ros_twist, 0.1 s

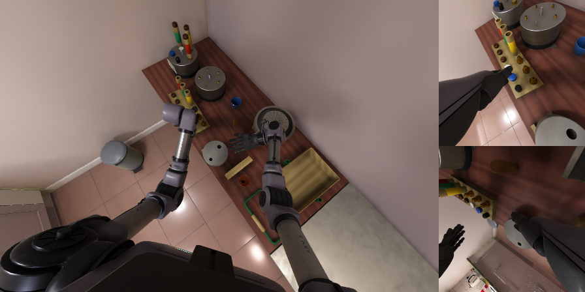R 479 16 1003, -46 88 15, 15 25 -96, 28, tips 55 104 74, 30 140 102, 5 153 102, -20 145 98, -44 120 89. L 492 240 1010, -17 -41 -89, -61 -66 42, 30, tips 56 -104 74, 30 -143 97, 5 -153 102, -20 -145 97, -44 -123 85. Base. Camera 210 13 1722, 30 8 -95, 26 -97 0

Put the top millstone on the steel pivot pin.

right_twist: {linear: {x: 0.000, y: 0.000, z: 0.000}, angular: {x: 0.00, y: 0.00, z: 0.00}}
right_gripper: {position: 0.028}
right_thumb: {thumb_x: 0.000, thumb_y: 0.000, thumb_z: 0.000}
right_index: {index_x: 0.000, index_y: 0.000, index_z: 0.000}
right_middle: {middle_x: 0.000, middle_y: 0.000, middle_z: 0.000}
right_ring: {ring_x: 0.000, ring_y: 0.000, ring_z: 0.000}
right_little: {little_x: 0.000, little_y: 0.000, little_z: 0.000}
left_twist: {linear: {x: -0.049, y: -0.034, z: -0.002}, angular: {x: -0.47, y: 0.22, z: 0.49}}
left_gripper: {position: 0.030}
left_thumb: {thumb_x: 0.000, thumb_y: 0.000, thumb_z: 0.000}
left_index: {index_x: 0.000, index_y: 0.000, index_z: 0.000}
left_middle: {middle_x: 0.000, middle_y: 0.000, middle_z: 0.000}
left_ring: {ring_x: 0.000, ring_y: 0.000, ring_z: 0.000}
left_little: {little_x: 0.000, little_y: 0.000, little_z: 0.000}
cmd_vel: {linear: {x: 0.000, y: 0.000}, angular: {z: 0.00}}
